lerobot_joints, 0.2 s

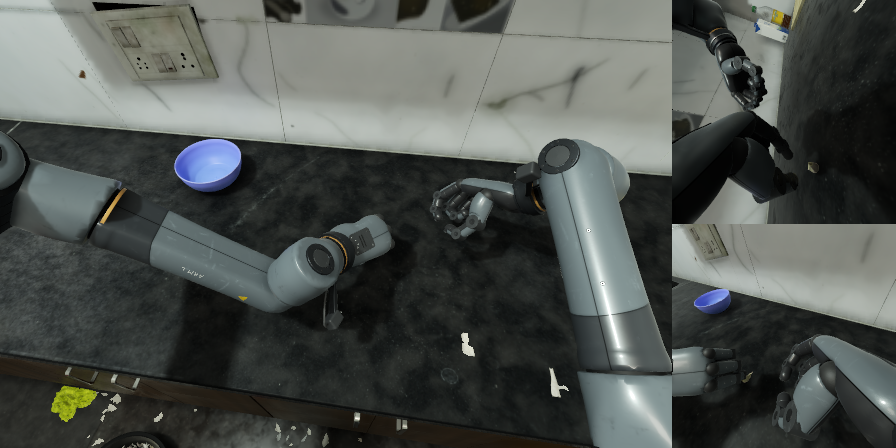R joints 26 41 -5 84 80 -85 10, 588 -270 104, -39 55 -74, 91 33 -23, 6, tips 17 31 108, 25 62 109, 6 44 74, -13 40 67. L joints 82 23 -112 91 -1 -49 76, 575 -140 54, 61 12 -79, -45 87 -22, 8, tips 17 -29 123, 25 -63 125, 6 -44 75, -13 -40 66. Torso joints 676. Camera 211 -139 584, 60 9 -80, 14 -99 -1
{"right_j1.pos": 25.7, "right_j2.pos": 41.1, "right_j3.pos": -4.6, "right_j4.pos": 83.8, "right_j5.pos": 80.4, "right_j6.pos": -84.6, "right_j7.pos": 9.6, "right_grip.pos": 6, "right_thumb_x.pos": 16.7, "right_thumb_y.pos": 30.8, "right_thumb_z.pos": 107.8, "right_index_x.pos": 25.3, "right_index_y.pos": 61.8, "right_index_z.pos": 108.9, "right_middle_x.pos": 5.6, "right_middle_y.pos": 43.8, "right_middle_z.pos": 74.5, "right_ring_x.pos": -13.1, "right_ring_y.pos": 40.2, "right_ring_z.pos": 66.6, "left_j1.pos": 82.3, "left_j2.pos": 22.8, "left_j3.pos": -112.2, "left_j4.pos": 91.2, "left_j5.pos": -0.9, "left_j6.pos": -48.6, "left_j7.pos": 76.5, "left_grip.pos": 8, "left_thumb_x.pos": 17.1, "left_thumb_y.pos": -29.3, "left_thumb_z.pos": 123.3, "left_index_x.pos": 25.0, "left_index_y.pos": -63.2, "left_index_z.pos": 124.6, "left_middle_x.pos": 5.6, "left_middle_y.pos": -43.8, "left_middle_z.pos": 74.6, "left_ring_x.pos": -13.1, "left_ring_y.pos": -40.1, "left_ring_z.pos": 66.5, "t1.pos": 675.9}

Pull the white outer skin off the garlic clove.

{"right_j1.pos": 25.7, "right_j2.pos": 41.1, "right_j3.pos": -4.6, "right_j4.pos": 83.9, "right_j5.pos": 80.4, "right_j6.pos": -84.6, "right_j7.pos": 9.7, "right_grip.pos": 6, "right_thumb_x.pos": 16.8, "right_thumb_y.pos": 30.6, "right_thumb_z.pos": 107.2, "right_index_x.pos": 25.4, "right_index_y.pos": 62.6, "right_index_z.pos": 109.5, "right_middle_x.pos": 5.6, "right_middle_y.pos": 43.9, "right_middle_z.pos": 74.2, "right_ring_x.pos": -13.3, "right_ring_y.pos": 39.9, "right_ring_z.pos": 67.0, "left_j1.pos": 80.4, "left_j2.pos": 21.1, "left_j3.pos": -112.2, "left_j4.pos": 87.6, "left_j5.pos": -2.4, "left_j6.pos": -47.3, "left_j7.pos": 76.9, "left_grip.pos": 9, "left_thumb_x.pos": 16.6, "left_thumb_y.pos": -28.5, "left_thumb_z.pos": 123.6, "left_index_x.pos": 25.3, "left_index_y.pos": -64.3, "left_index_z.pos": 125.0, "left_middle_x.pos": 5.6, "left_middle_y.pos": -43.7, "left_middle_z.pos": 74.7, "left_ring_x.pos": -13.1, "left_ring_y.pos": -40.8, "left_ring_z.pos": 66.5, "t1.pos": 676.0}
